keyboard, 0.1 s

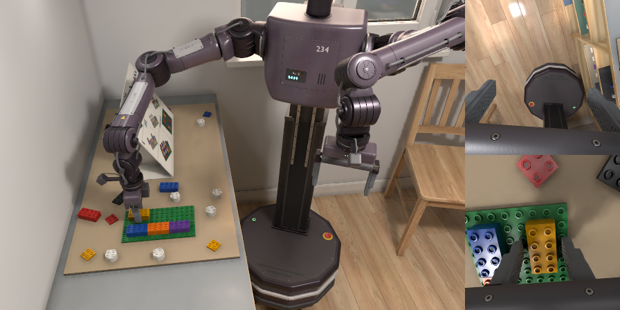R -296 895 832, 0 100 0, -12 0 99, 46. L 260 616 665, 0 100 0, -96 0 29, 110. Base. Camera 1730, 0 62 78, 100 0 0

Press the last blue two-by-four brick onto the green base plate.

R> r10
